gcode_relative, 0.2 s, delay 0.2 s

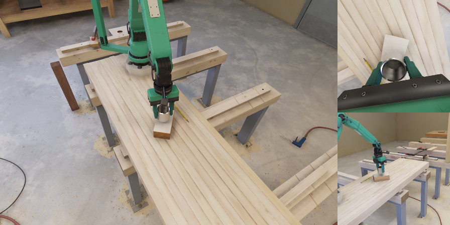R 380 238 715, 7 4 -100, 53 -85 0, 54. Camera 907 377 1333, -65 -14 -75, -26 97 4

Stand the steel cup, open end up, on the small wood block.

G91 G1 X-0.1 Y0.1 Z-1.7 A0.0 B0.0 C0.0 S43.4
